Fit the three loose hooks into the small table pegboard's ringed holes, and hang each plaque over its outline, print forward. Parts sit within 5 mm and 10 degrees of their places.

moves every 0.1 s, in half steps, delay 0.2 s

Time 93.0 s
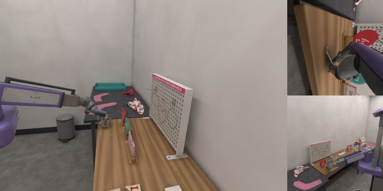C517 R431637489532572439582511556012t523545620i521562623m504583623r492525575l483529566e385586480

R508484486527494524500
R508484486528494525500
R508486486528492525500
R510488487528492525500
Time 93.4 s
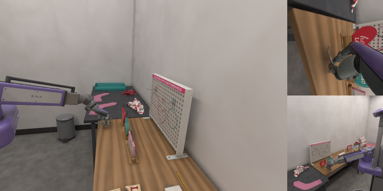C517 R433635488522586453578513561011t523546619i521562623m504583623r492525575l483529566e391578469

R510488487528494525500
R510490487530494527500
R510494487528494525500
R511496486528494525500
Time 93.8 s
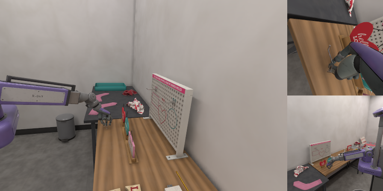C517 R434633486509595470573514567011t523546619i521563623m504583623r492525575l483529566e397574461

R511496486528494525500
R510498487530494527500
R510500487528494525500
R510502487528494525500
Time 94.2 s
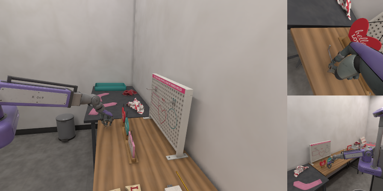C517 R435633484491599492567512574011t523546619i521563623m504583623r492525575l483529566e408573447

R510502487528492525500
R508504489528492525500
R508504489527494524500
R507506490525496523500
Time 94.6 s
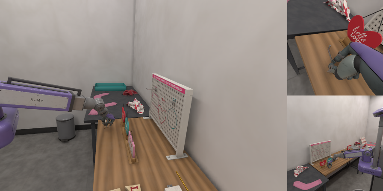C517 R437633483474596510561508579011t523546619i521563623m504583623r492525575l483529566e418577438

R507506493518496518500
R506504494513496513500
R501502496507498507500
R500500497504500504500
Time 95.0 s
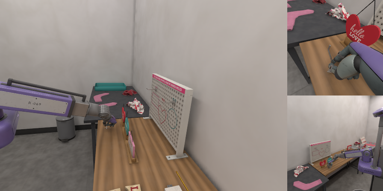C517 R438634482460589523557504582011t523546619i521563623m504583623r492525575l483529566e425582433

hold
hold
hold
hold
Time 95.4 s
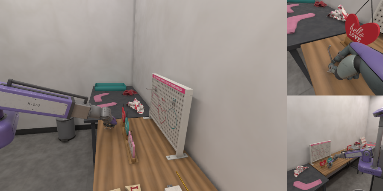C517 R438635482457587526557503582011t523546619i521563623m504583623r492525575l483529566e426583432

Rt500490503i500502500
Rt503492502
Rt505490502i499502500
Rt501493501i500502500
Rt497493501i500502500
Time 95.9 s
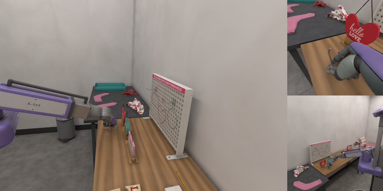C517 R438635482457587526557503582019t525539621i521564623m504583623r492525575l483529566e425583432

Rt495494501i500502500
Ri500503500
hold
hold
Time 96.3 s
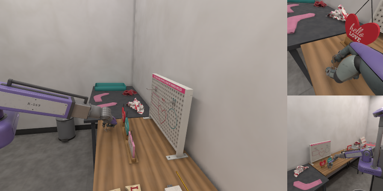C517 R438635482457587526557503582028t523532622i521566623m504583623r492525575l483529566e425583432

hold
R497498497493504493500
R497496497486508486500
R494494497482512479500
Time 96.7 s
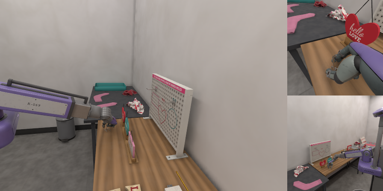C517 R438635482458587526557504582030t522530622i521568623m504583623r492525575l483529566e425583432

R494494500479516476500
R494494500477516475500
R494492500476516476500
R496492499477516477500
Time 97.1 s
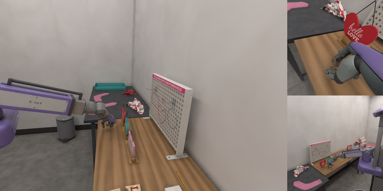C517 R437634481475596514566506575030t522530622i521568623m504583623r492525575l483529566e415577437

R494494500479516476500
R494496500477514475500
R494496500476514473500
R497494500477516475500
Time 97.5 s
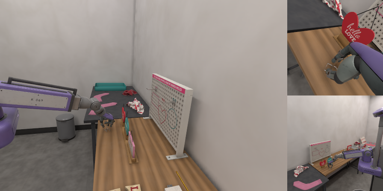C517 R437633481492600500575506566030t522530622i521568623m504583623r492525575l483529566e405574443

R496494501477516475500
R496496501476516476500
R497498500476516476500
R497498500477516475500
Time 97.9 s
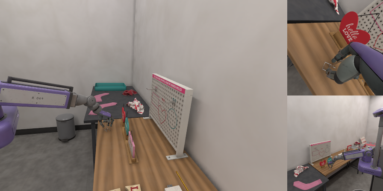C517 R437633481507599486582502558030t522530622i521568623m504583623r492525575l483529566e398574449

R497498500477514475500
R497498500480512480500
R499498499486510486500
R500498497492506492500
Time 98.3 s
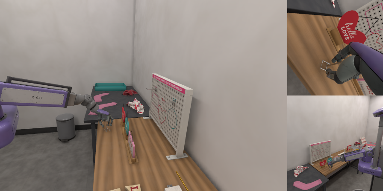C517 R437632481522592468588496548030t522530622i521568623m504583623r492525575l483529566e390577460

hold
hold
R503498500
hold
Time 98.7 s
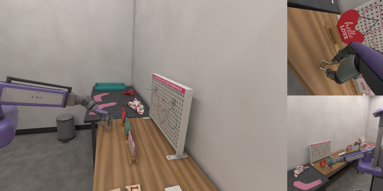C517 R437632480524590464589495546030t522530622i521568623m504583623r492525575l483529566e389578463

R501498501
hold
hold
hold
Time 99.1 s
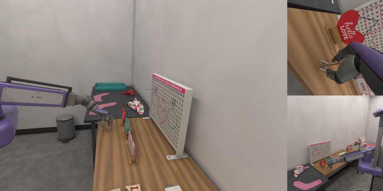C517 R437632481524590464589495546030t522530622i521568623m504583623r492525575l483529566e389578463

Rt499507499i501498500
hold
Rt499507499i501498500
Rt500507499i500498500
Rt501507499i500498500
Rt501506499i500498500
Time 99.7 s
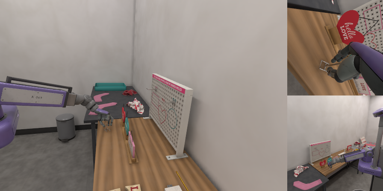C517 R437632481524590464589495546022t521537621i522566623m504583623r492525575l483529566e389578463

Ri500498500
Rt500501500i500498500
Ri500497499
Ri500496499
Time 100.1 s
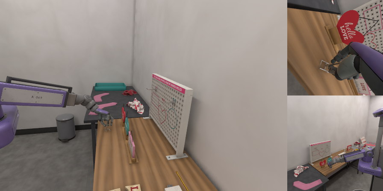C517 R437632481524590464589495546015t522543620i522564623m504583623r492525575l483529566e389578463

Ri500496499
Ri500498500
Rt500501500i499498500
Rt501502499
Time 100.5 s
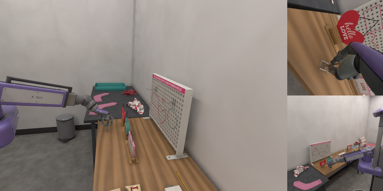C517 R437632481524590464589495546014t522543620i522561622m504583623r492525575l483529566e389578463

Rt501503499i499496499
R501496499i499495499
R501492499
R499486499t501503499
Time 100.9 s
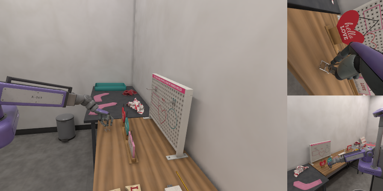C517 R437632481524590464589495546013t522543620i521560622m504583623r492525575l483529566e389578463

R497478500
R497468500
R499460499
R500464497
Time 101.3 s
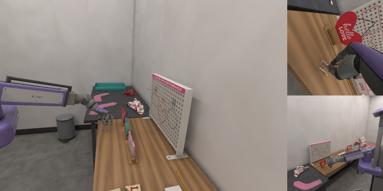C517 R437629481524590464589495546013t523543621i520559622m504583623r492525575l483529566e389576463

R500480497
hold
hold
R503484497500492503500
